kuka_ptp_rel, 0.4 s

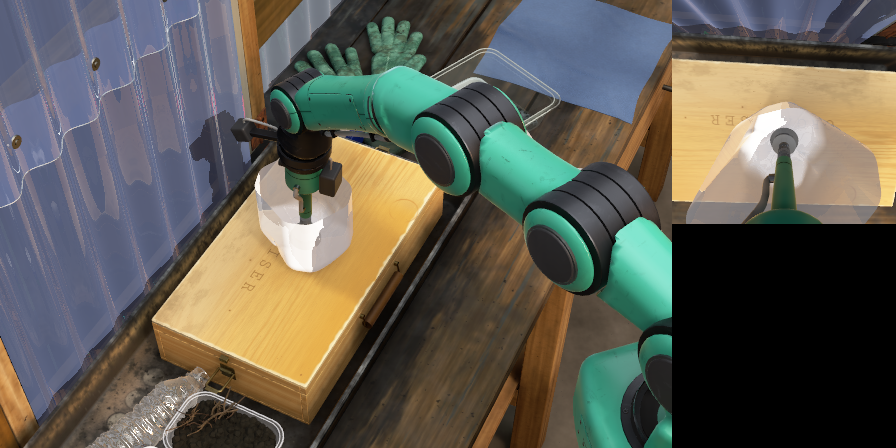R joints 69 80 0 44 0 53 -32, 281 -570 90, 3 -6 -100, -61 -79 3, 40. Torso joints 894. Camera 501 441 1276, -17 -65 -74, -96 29 -3

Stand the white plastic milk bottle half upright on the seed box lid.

PTP_REL {A1 0.16, A2 -2.60, A3 0.71, A4 2.35, A5 0.09, A6 -0.60, A7 -0.21}
